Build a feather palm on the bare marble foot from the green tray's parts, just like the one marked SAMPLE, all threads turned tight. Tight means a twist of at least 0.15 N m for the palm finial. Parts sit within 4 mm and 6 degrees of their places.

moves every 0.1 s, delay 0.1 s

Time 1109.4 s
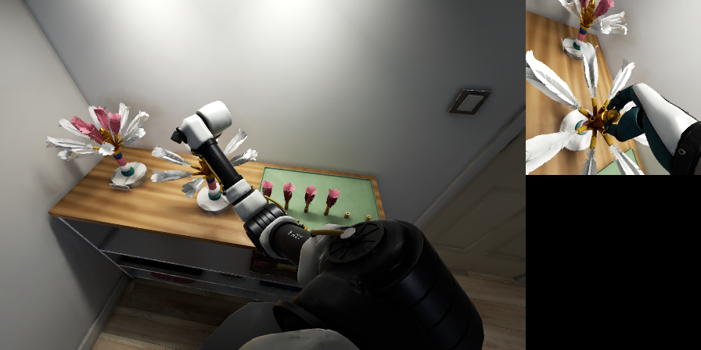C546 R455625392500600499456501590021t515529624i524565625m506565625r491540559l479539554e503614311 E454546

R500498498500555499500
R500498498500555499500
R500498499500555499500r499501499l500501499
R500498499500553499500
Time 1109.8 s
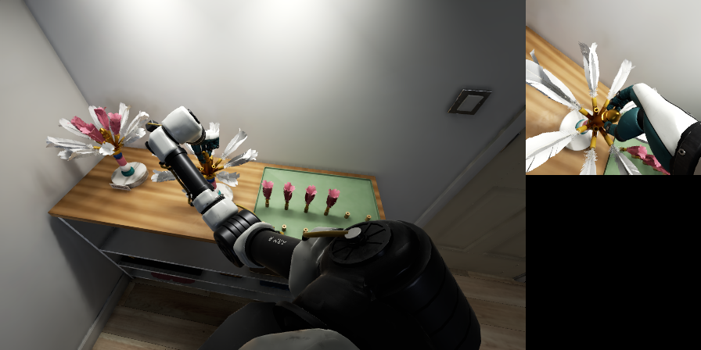C546 R455625392499600499533501594021t515529624i524564625m506565625r491541557l479539552e488606309 E454546

R500498498500547499500
R500498498500543499500t502510498r500501499l500501499
R500498498500534500500
R501498498500519500500
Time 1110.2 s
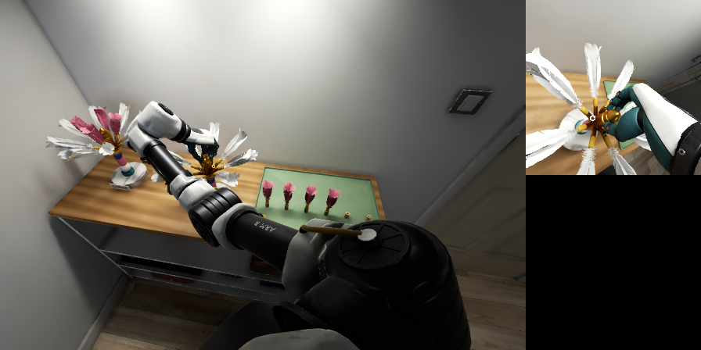C546 R455625392500600500587500550021t515529624i524564625m506565625r490542556l478541551e480591315 E454546

hold
hold
hold
R500498498500497500500t501506498i499496499m500497499
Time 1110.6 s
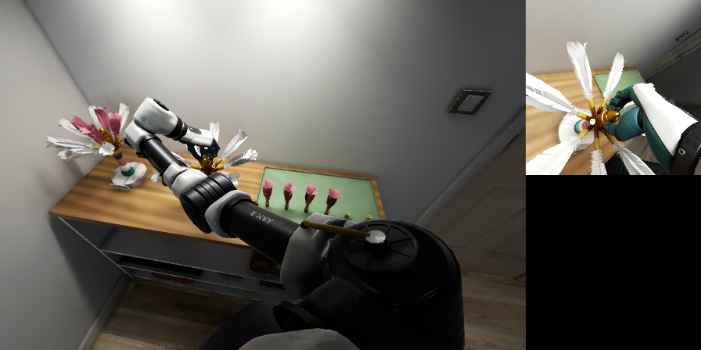C546 R455625392500600499589500545021t515528624i524564625m506565625r490542556l478541551e479589316 E454546

R500498498500492500500t500501500i500499500m500499500
R500498498500478500500t500498500i500502500m500502500
R500498498500465500500t499496500i500504500m500504500
R501498498500455500500
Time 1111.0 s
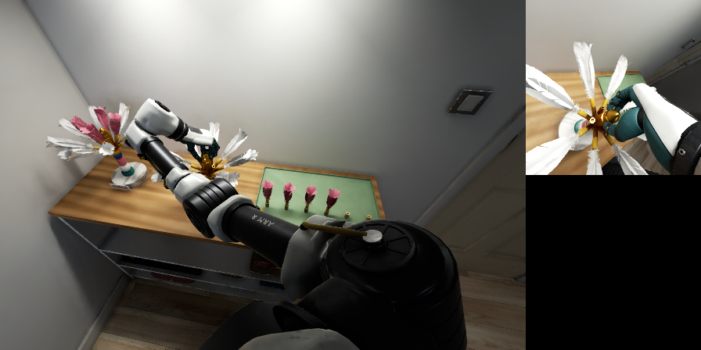C546 R455625392500600499578501563024t516527624i525566626m506566625r490542556l478541551e483598312 E454546

R501498498501449500500t500498500
R501499498501446500500t500499500i500502500r500499502l500499502
R501499498500445500500m500501500r500498506l500498505
R501498499500445500500i499501500
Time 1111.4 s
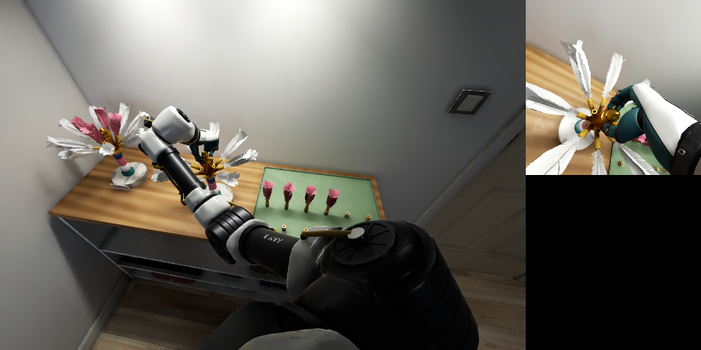C546 R455625392500600499516501599030t515524624i524569625m506569625r490541557l478540552e495612309 E454546

R501497499500446500500
R500498499500445500500r500500502l501500502
R500498499500445501500r500500502l501500502
R500498499500445501500r500500502
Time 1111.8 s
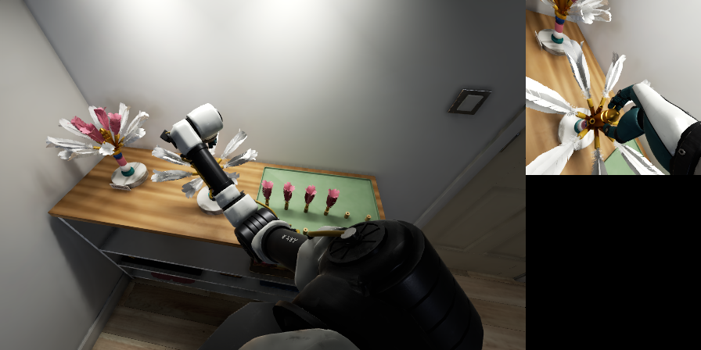C546 R455625392501600500441501581031t515524624i524570625m506570625r490540562l478539557e510614316 E454546

R501497499499445501500r500500502l500500502
R500497499499445500500r500500502l500500502
R500498500499446500500r500500502
R500497499499451501500
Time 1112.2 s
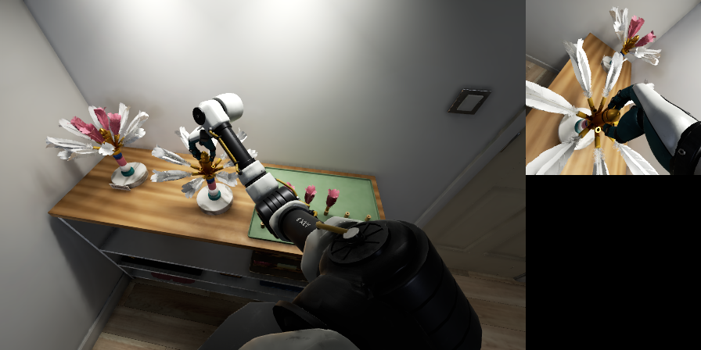C546 R455625392501600501401501516031t515524624i524570625m506570625r490540565l479539559e514603328 E454546

R500497499499457501500
R500497499500463501500
R500497498500476501500
R501497497501490500500
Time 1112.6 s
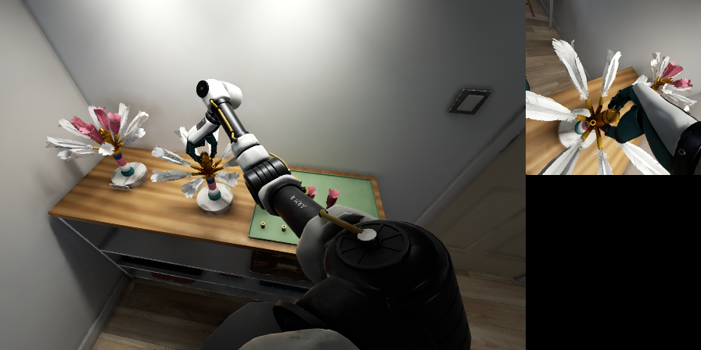C546 R455625393500600500409500458031t515524624i524570625m506570625r490540566l479539559e506588334 E454546

hold
R501498498
Rt500504500i500495500m500496500
hold
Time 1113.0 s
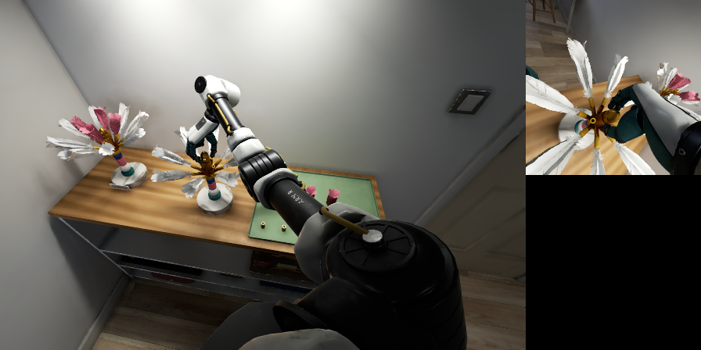C546 R456625393500600501411500455031t515524624i523570625m506570625r490540566l479539559e505588334 E454546

Rt500504500i500495500m500496500
Rt500504500i500500499m500495500
R501498498500502500500m500499500
R501498499500514500500i500497499m500499499
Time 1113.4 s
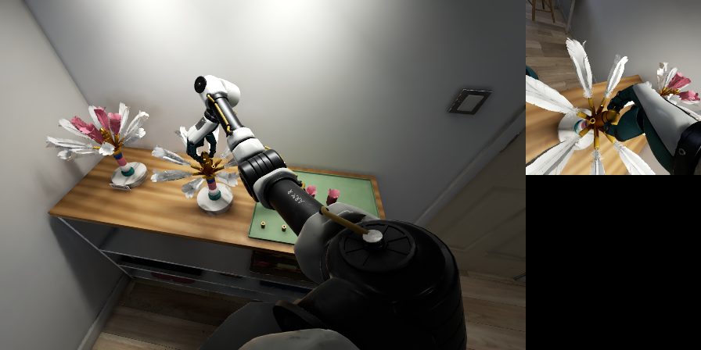C546 R455625393500600501411500455023t515528624i524567625m506566626r490540566l479539559e506589334 E454546

R501499498500528500500t500506498i499494499m500497498r500500498l500501498
R501499497500536500500r500500497l501500497
R501499497500544500500t501506498
R500499498500551500500t503507498m500496499r500500497l501501497
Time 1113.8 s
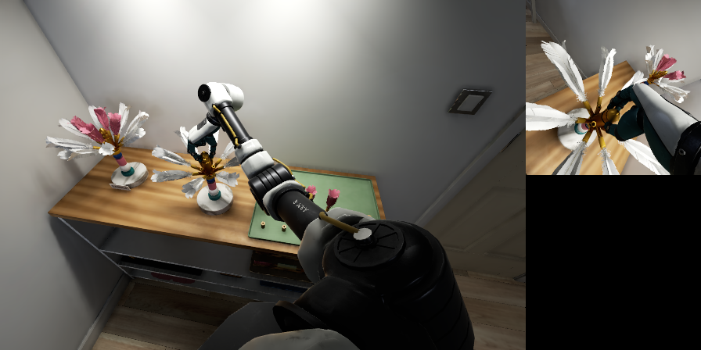C546 R455625392500600500400500503022t514529624i524566625m506566625r490540563l479539557e514602328 E454546

R500498497500554500500t503508498i499494499m500495499r500500497l501500498
R500498498500554500500t503509498i499493499l500500498
R499499498500554500500m500495498r500500497l500500498
R499499498500555500500l500500498
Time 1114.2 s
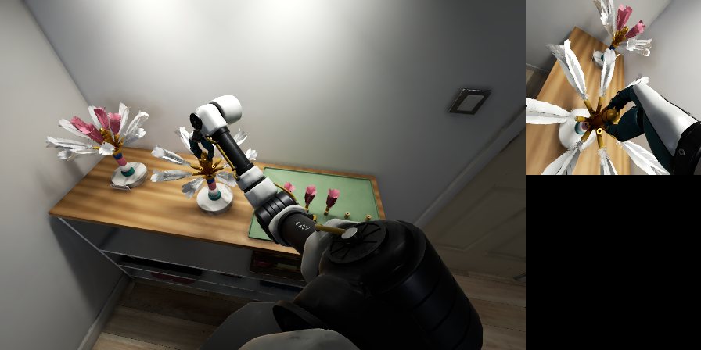C546 R455625392500600500424500565021t515529624i524566626m506565625r490540561l479539555e511613317 E454546

R499499498500556499500r500501497l500501498
R499499498500555499500
R499499498500554499500
R499499498500554498500r499501499l500501499
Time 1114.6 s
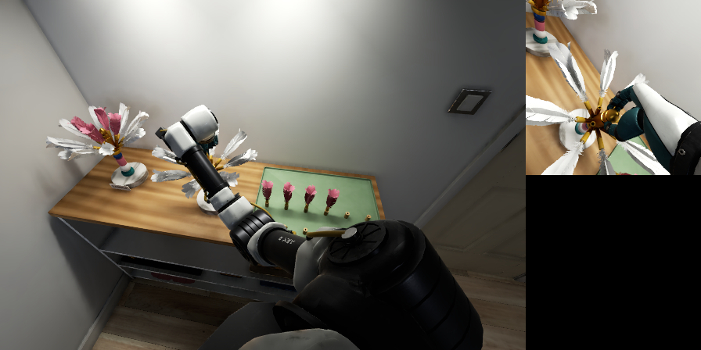C546 R455625393499600500502500600021t515529624i524565626m506565625r491541558l479540552e496612309 E454546

R499499498499555498500
R499499499500554499500
R499499499500548499500m500497499r500501499l500501499
R499498499500543499500
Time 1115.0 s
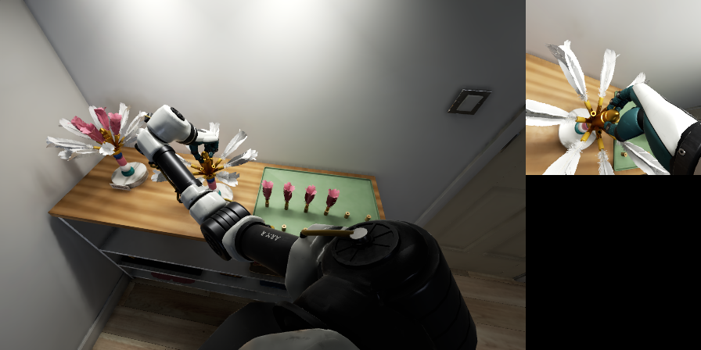C546 R455625393499600500564500577021t515528624i524564626m506565624r490541557l478541552e483599312 E454546

R500498499499535500500
R500498499500520500500
R500498498500507500500
hold
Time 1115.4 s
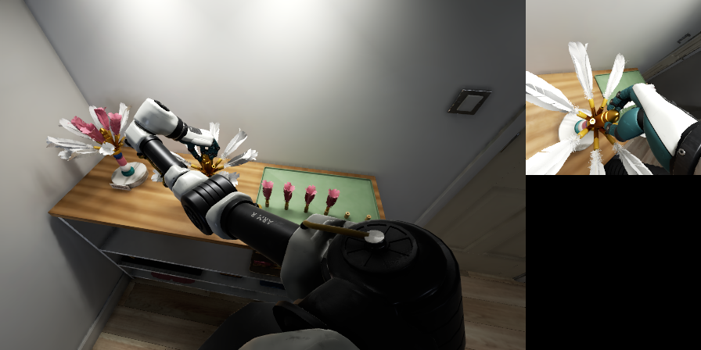C546 R455625393500600500589500546021t514528624i524564626m506565625r490542556l478542551e479589316 E454546

R500499499499500500500t504509498i499495498r500501499
Rt503507499i499496499m500498500
Rr500501500
R500498499500499500500t502505499i500497499m500499500
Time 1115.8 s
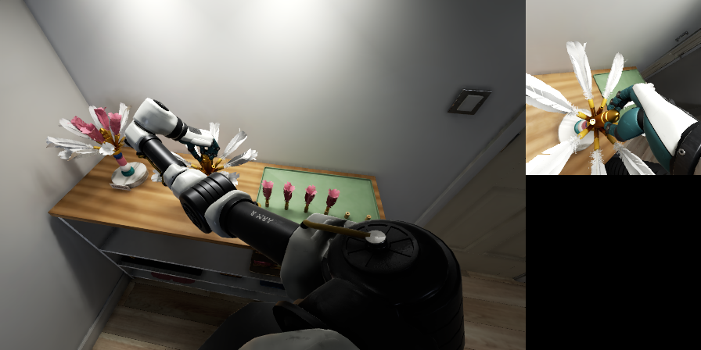C546 R455625393500600500589500545022t515528624i524565625m506565625r490543556l478542551e479589316 E454546

R500499499500496500500t500501500i500499500
R500499498500490500500t500498500i500501500m500501500r500499500
R500499498500475500500t500497500i500504500m500504500
R500499498500462500500t500497500
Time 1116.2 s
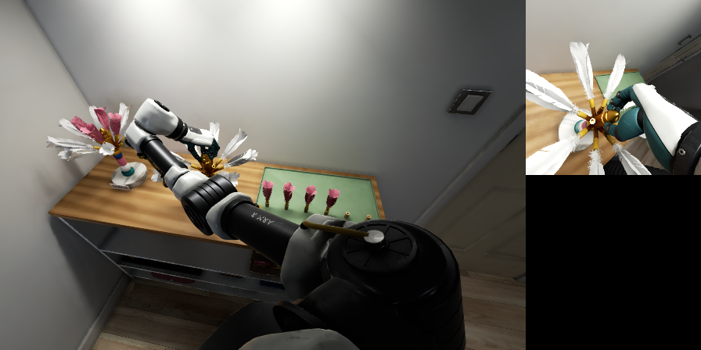C546 R455625393500600500584500555024t514527624i524566626m506566625r490543556l478542551e481595314 E454546

R501498497500453500500
R501497497500449500500i500502500r500499502l500499501
R501498498501447500500r500499506l501498505
R501498499501447500500r500499505l500498503
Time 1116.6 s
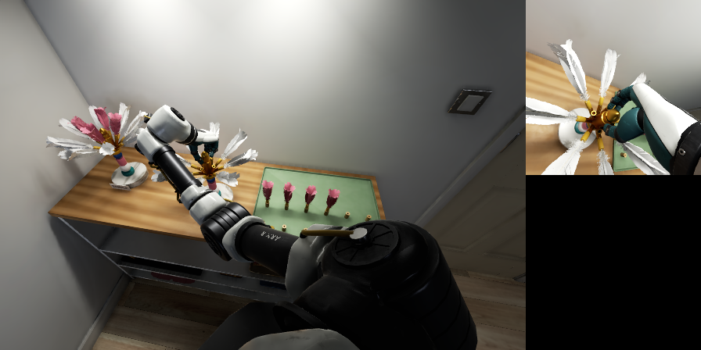C546 R455625392500600499521501598030t514524624i524569625m506569625r490541558l478541552e492610308 E454546

R501498499500446500500t501500500m500501500l501498506
R500498499500446500500r500500502
R500498498500446501500r500500502l501499504
R500498498500446501500
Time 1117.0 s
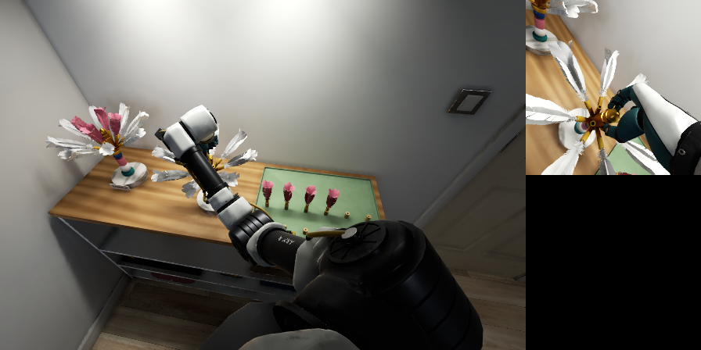C546 R455625392501600500455500589031t515524624i524570625m506570625r490541562l479539558e507614314 E454546

R500497499500446500500r500500502
R500497499499446500500r500500502l500500501
R501498499499446500500
R501498499499451501500r500500502
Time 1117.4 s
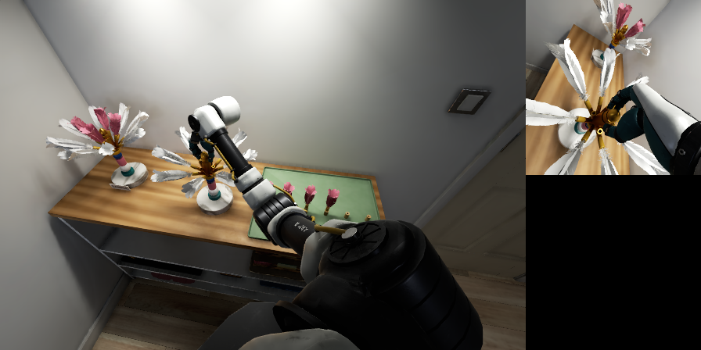C546 R455625392501600501405501533031t515524624i524570625m506570625r490541564l479539559e515607325 E454546

R500497499499470501500
R500497498499489501500
hold
hold
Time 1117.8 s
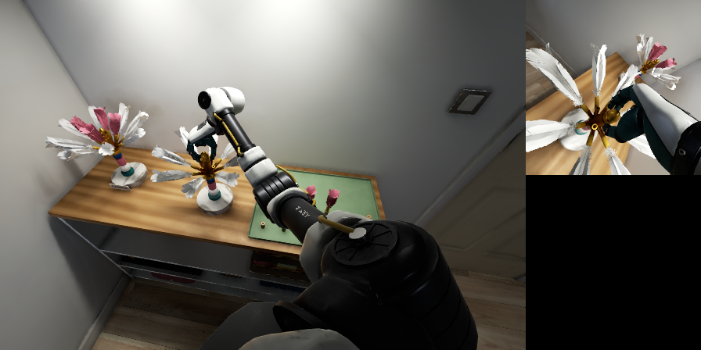C546 R455625392500600500400500496031t515524624i524570625m506570625r490541566l479539560e514601329 E454546

hold
R500498499
hold
hold
